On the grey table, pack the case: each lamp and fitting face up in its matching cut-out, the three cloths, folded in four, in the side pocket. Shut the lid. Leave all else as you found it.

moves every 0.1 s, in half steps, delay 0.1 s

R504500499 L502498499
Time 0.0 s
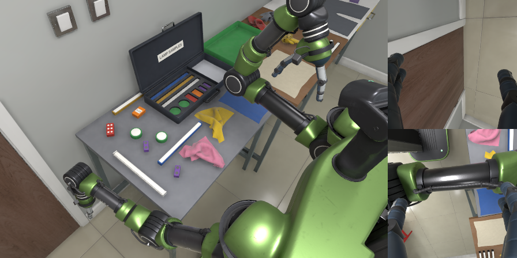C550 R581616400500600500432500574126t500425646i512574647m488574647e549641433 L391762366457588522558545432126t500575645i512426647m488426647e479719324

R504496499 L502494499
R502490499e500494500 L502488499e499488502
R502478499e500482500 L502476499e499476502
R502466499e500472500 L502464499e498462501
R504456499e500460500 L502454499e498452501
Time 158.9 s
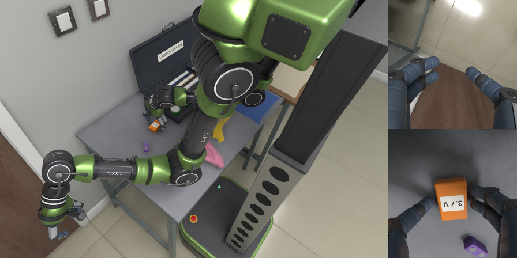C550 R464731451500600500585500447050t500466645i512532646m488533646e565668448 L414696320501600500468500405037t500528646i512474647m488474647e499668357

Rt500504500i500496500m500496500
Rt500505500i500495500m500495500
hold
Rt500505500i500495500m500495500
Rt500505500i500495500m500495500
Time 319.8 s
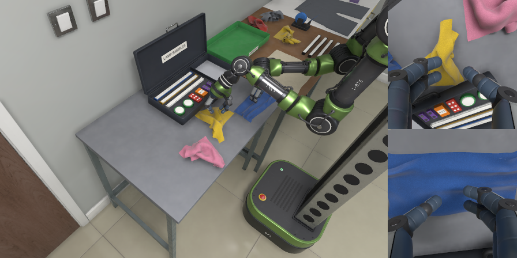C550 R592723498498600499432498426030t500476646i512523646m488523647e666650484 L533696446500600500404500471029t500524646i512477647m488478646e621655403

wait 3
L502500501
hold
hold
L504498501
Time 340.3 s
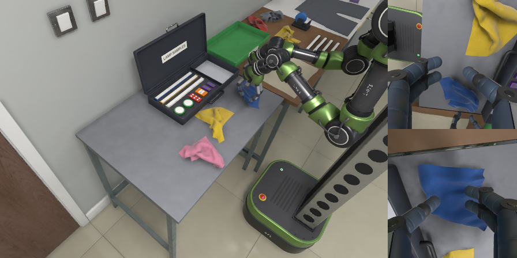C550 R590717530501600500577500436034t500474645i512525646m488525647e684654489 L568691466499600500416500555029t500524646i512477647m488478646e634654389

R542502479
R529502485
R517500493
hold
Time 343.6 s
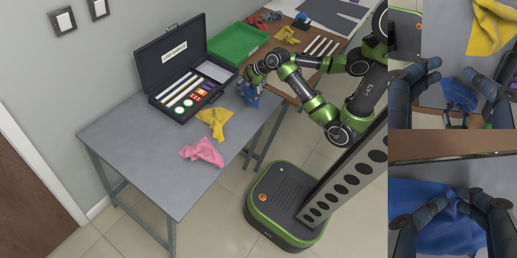C550 R598731527505600496578494438008t500486645i512511647m488512647e687655488 L568691466499600500416500555029t500524646i512477647m488478646e634654389

R505506496t500504501i500495500m500494500
Rt500504501i500495500m500494500
R505506496t500504500i500495500m500494500
Rt500505500i500495500m500493499
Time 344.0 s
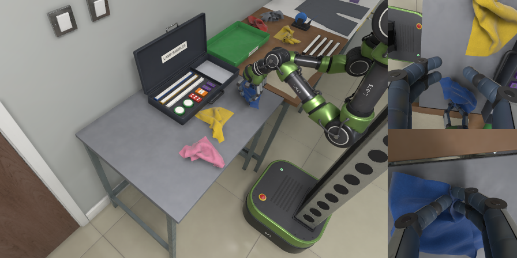C550 R598731527506600496578493438000t500491645i512506647m488507648e687655488 L568691466499600500416499555029t500524646i512477647m488478646e634654389

Rt500505500i500494500m500493499
Rt500502499i500497499m500495498
Rt500507497i500493497m500491496
Rt500512494i500489494m500487494
Rt500513494i500489495
hold
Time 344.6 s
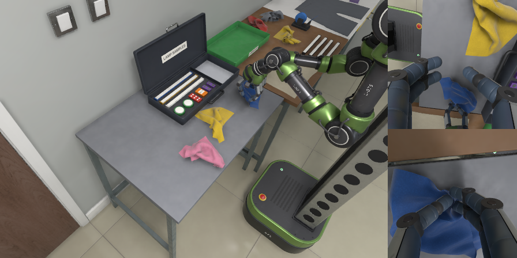C550 R598731527506600496578493438000t500492645i512504647m488505648e687655488 L568691466499600500416499555029t500524646i512477647m488478646e634654389

Rt500512495
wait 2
R506502498 L505502503t500501500i500499500m500498501
R506496498500500500500 L508508506
R508488498502500501500 L512516513500496500500t500501500
R508478498503500503500 L518524518500494500500t500501500
R511472501504500505500 L521528523500492500500
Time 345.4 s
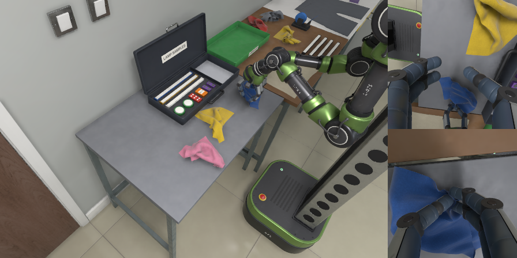C550 R599730527505600497578494438000t500493645i512504647m488504648e689655487 L570693468499600500415500553031t500525646i512476647m488476647e634655389

R516470504 L524532526500492500500
R521470508 L525534528500492500500
R526472511 L525536528502492499500
R531474514 L523536529502492499500
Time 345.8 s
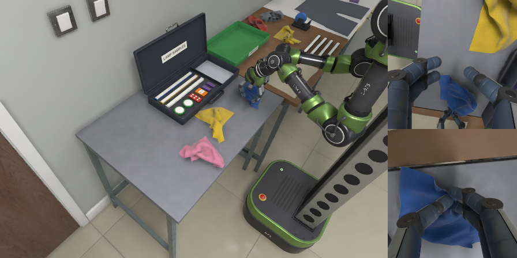C550 R602725528503600497578496438000t500493645i512504647m488504648e693655486 L574699473500600500413500549032t500525646i512476647m488476647e632655390

R534474515 L522534527500490500500
R534476515 L525534528500490500500
R531478514 L525534528500490500500
R524482512 L524534524500492500500
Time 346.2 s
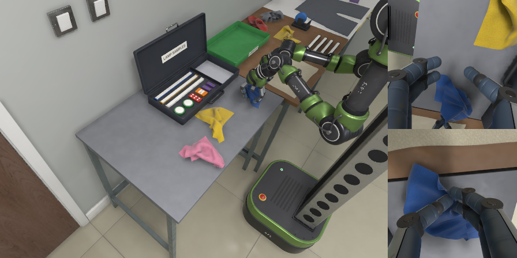C550 R607721531503600497578496438000t500493645i512504647m488504648e697655484 L578705478500600500410500544032t500525646i512476647m488476647e630655392

R519486507 L521530523502492499500
L518524518
L512516513502496499500
hold
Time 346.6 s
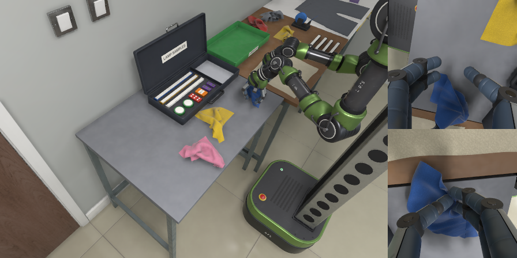C550 R610719532503600497578496438000t500493645i512504647m488504648e698655484 L581710481500600500409500541032t500525646i512476647m488476647e629655394

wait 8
L502500499
hold
hold
hold
hold
hold
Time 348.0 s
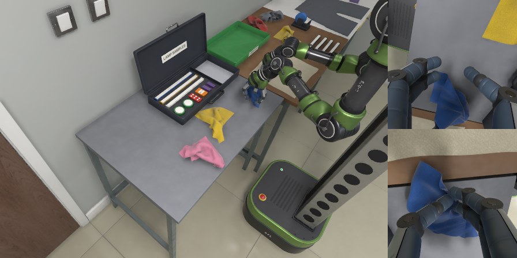C550 R610719532504600497578496438000t500493645i512504647m488504648e698655484 L581710482500600500409500540032t500525646i512476647m488476647e629655394

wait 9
R499498502502500501500 L512506505498504499500t500499500i500501500m500501500
R495498506502502501500 L522516512498508499500
R493500510 L535524519499512498500
R487500514501504502500 L543530525499514498500
R486498517501506502500 L548534528499516498500
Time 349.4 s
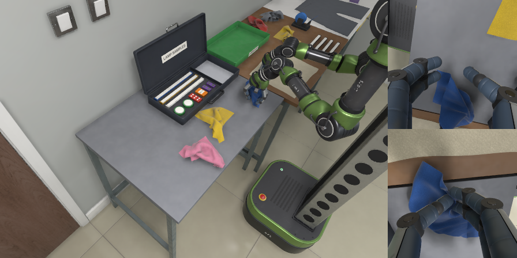C550 R609719534503600498578497437000t500493645i512504647m488504648e697655484 L585713484501600499411501545030t500524646i512477647m488477647e628655395

R486498517 L550536529499516498500
R489498514500504500500 L550536529499516498500
R491498511500504500500 L550536527499516498500
L540534524499514498500
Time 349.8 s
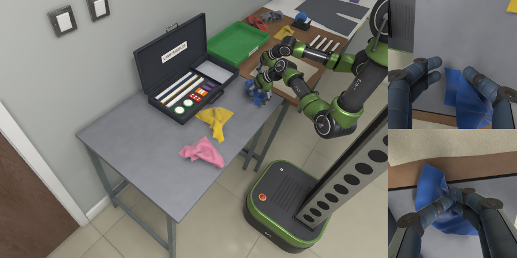C550 R606719537502600498576497435000t500493645i512504647m488504648e694655486 L593720489502600498415502553030t500524646i512477647m488477647e627655398

R499500502 L530530518
L518526513502506499500
L513526509
L508526506
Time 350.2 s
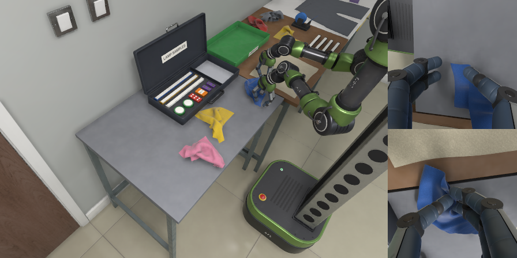C550 R606719537502600498575497434000t500493645i512504647m488504648e693655486 L598725493502600498418503558030t500524646i512477647m488477647e627655400

L506524507500500500500
L504522507
L502520508
L498514509
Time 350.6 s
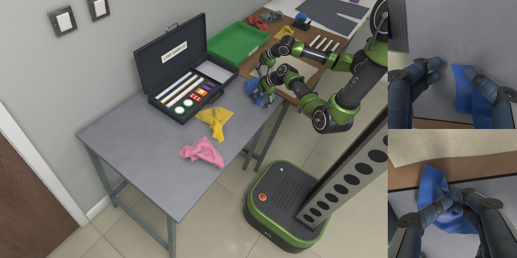C550 R606719537502600498575497434000t500493645i512504647m488504648e693655486 L599730494502600498419503558030t500524646i512477647m488477647e627655402

L494506508
L490500509
L488500510
L486500510
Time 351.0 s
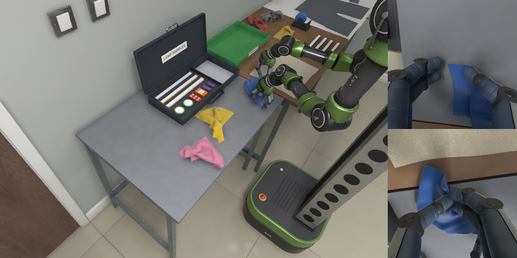C550 R606719537502600498575497434000t500493645i512504647m488504648e693655486 L598731496502600498419503558030t500524646i512477647m488477647e626655405

L486500508
L490498507
L491498505
hold
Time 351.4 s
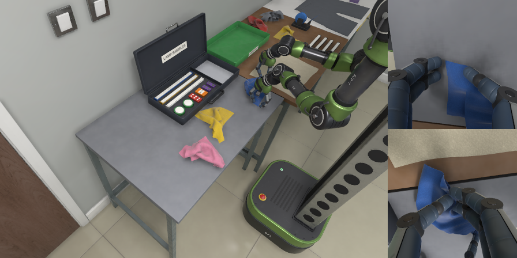C550 R606719537502600498575497434000t500493645i512504647m488504648e693655486 L596731498502600498419503558030t500524646i512477647m488477647e626655406

L498500501
hold
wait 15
L503498503t500498500i500502500m500502500
L504498507502498499500t500497499i500503499m500503499
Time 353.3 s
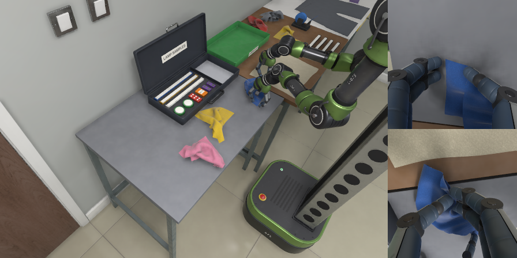C550 R606719537502600498575497434000t500493645i512504647m488504648e693655486 L595731498502600498419503558030t500524646i512477647m488477647e625655407

L503498510502496501500t500499500i500501500m500501500
L503500510t500499500m500501500
L502504506
L502506501
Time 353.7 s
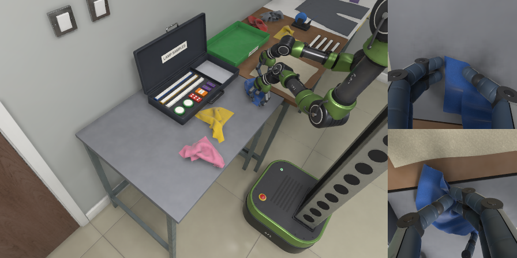C550 R606719537502600498575497434000t500493645i512504647m488504648e693655486 L595731500502600499418502557027t500522645i512479647m488479647e625655408

L501506498
hold
Lt500501500
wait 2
Lt500501501
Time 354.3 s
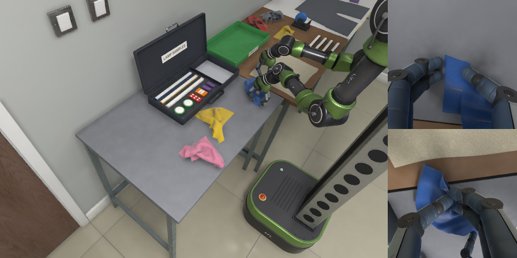C550 R606719537502600498575497434000t500493645i512504647m488504648e693655486 L595732500501600499418501557026t500521645i512479647m488479647e625655409

hold
L501502498499500498500t500497501i500505500m500505500
L501502498497500497500t500496500
L501504498496500495500t500495500i500506500m500505500
L501504498496500495500t500495500i500506500m500505500
L501504496496500495500t500496500i500506500m500505500
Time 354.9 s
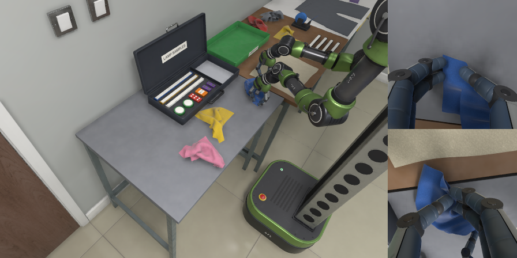C550 R606719537502600498575497434000t500493645i512504647m488504648e693655486 L595732501503600498418504557015t500516645i512485647m488484647e625655409

L501504496496500495500t500496501i500506500m500505500
L501504496496500495500t500496501i500506500m500505500
L501504498496500495500t500496501i500506500m500505500
L501504498496500495500t500496501i500506500m500506500
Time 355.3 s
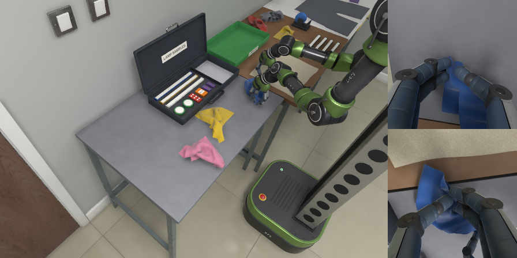C550 R606719537502600498575497434000t500493645i512504647m488504648e693655486 L595732501506600497418507556002t500510645i512491647m488490647e625654410

Lt500496501i500506500m500506500
Lt500496500i500506499m500506499
Lt500499500i500506499m500507499
Lt500496498i500505498m500504498
Lt500492497i500508497m500507497
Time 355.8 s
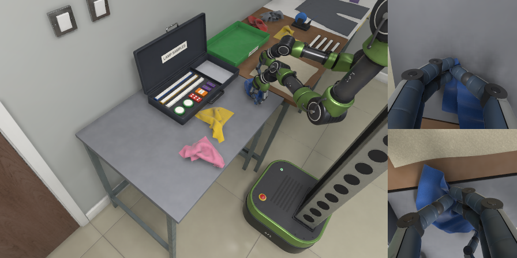C550 R606719537502600498575497434000t500493645i512504647m488504648e693655486 L595732501507600496418508556000t500507646i512496648m488494647e624654411

Lt500488495i500511495m500510495
Lt500487494
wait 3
R501496498 L503500495
R503496495 L501496496501502502500i500510495
R505492494 L501486496501504504500
R508490491 L499476496504508505500
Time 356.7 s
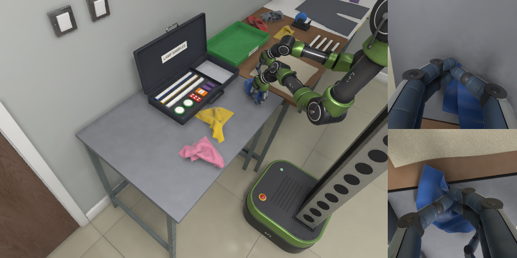C550 R606719537502600498575497434000t500493645i512504647m488504648e694655486 L595731500507600496418508557000t500506645i512496647m488495647e625654410

R509486489 L499468496504508505500
R511484486 L496464495504508505500
R510478483 L493458490503506503500
R509472481 L489452484
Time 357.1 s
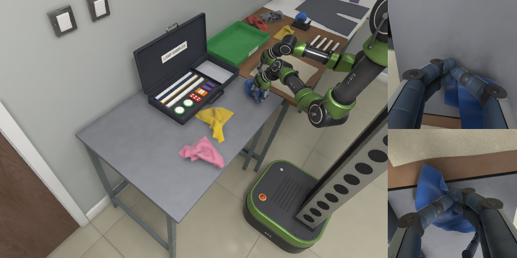C550 R607717535502600498575497434000t500493645i512504647m488504648e696655485 L595726500503600497421504561000t500506645i512497647m488495647e625655407

R508464477 L486446481
R510462476 L484444475500502500500
R509460474500498500500 L482442474
R511458474 L482440474
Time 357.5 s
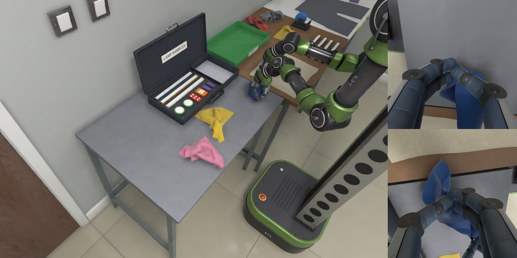C550 R609711532502600498575497434000t500493645i512504647m488504648e699655483 L592717497503600498422504562000t500506645i512497647m488495647e626655403

R511456474 L484438473
R511454474498498501500 L485438471
R511448474 L487434470
R512440471499498498500 L491430469
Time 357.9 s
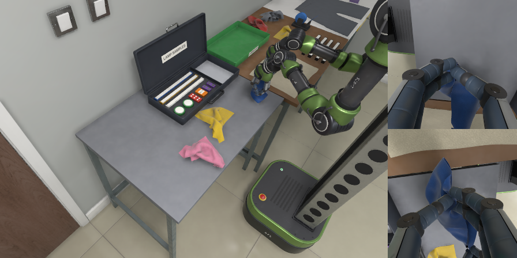C550 R610703528502600498576497435000t500493645i512504647m488504648e702655482 L589706492503600498422504562000t500506645i512497647m488495647e627655399

R514434471499498498500 L495426468
R514430471 L496424466
R514428471500498500500 L496422466
R514428471500496500500 L497422468
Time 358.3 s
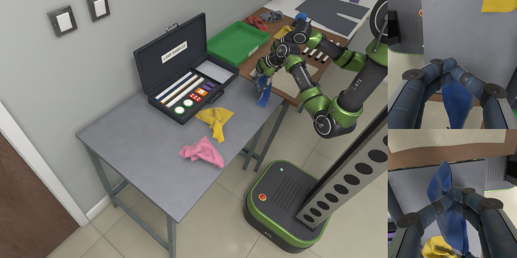C550 R612692523502600498577497436000t500493645i512504647m488504648e703655482 L588693487503600498422503562000t500506645i512497647m488495647e628655397

R514428471 L497422468
R514428471 L497424468
R512430471500498500500 L497426468
R513436473 L497432470
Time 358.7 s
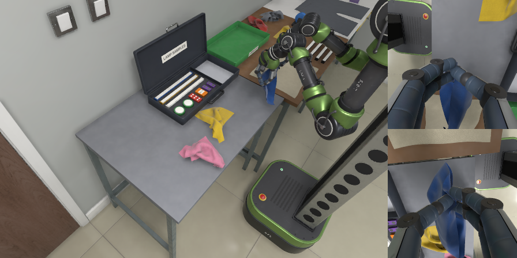C550 R615679518502600498578497437000t500493645i512504647m488504648e703655482 L587680481503600498422503562000t500506645i512497647m488495647e628655396

R510448478 L499444475
R508462485499498498500 L499460482
R506478492 L501478489
hold
